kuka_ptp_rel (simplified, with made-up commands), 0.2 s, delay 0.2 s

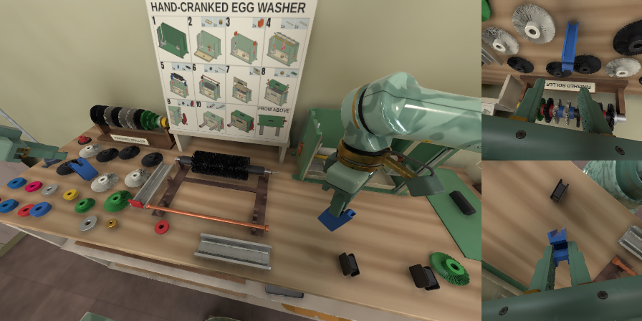R joints 112 39 -90 119 149 -123 74, 409 -157 142, -15 -11 -98, -76 65 4, 18. L joints 89 105 -81 88 140 -65 -29, 443 620 135, 60 -22 -77, 34 94 0, 45. Torso joints 219. Base. Head 11 45. Camera 200 16 455, 69 13 -71, 19 -98 0

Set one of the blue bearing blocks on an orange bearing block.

R: PTP_REL {A1 -0.84, A2 2.31, A3 2.70, A4 -1.88, A5 0.37, A6 -3.67, A7 -9.82}
R: GRIP(0.0)
L: PTP_REL {A1 0.00, A2 -0.03, A3 -0.02, A4 -0.06, A5 0.03, A6 -0.01, A7 -0.03}
